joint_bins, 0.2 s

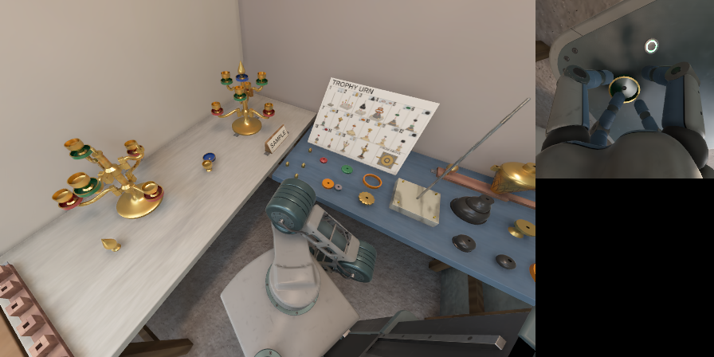R joints 31 121 112 108 1 -40 94, 138 -115 276, 0 1 -100, -41 91 1, 58, tips 0 -39 157, 49 0 158, 0 39 157, -13 0 155. Torso joints 400. Base. Head -33 51. Camera 4 122 1367, 53 -34 -77, -54 -84 0

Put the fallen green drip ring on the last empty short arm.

123 127 126 131 128 128 134 92 128 128 128 128 128 128 128 128 128 128 128 127 126 128 128 128 128 128
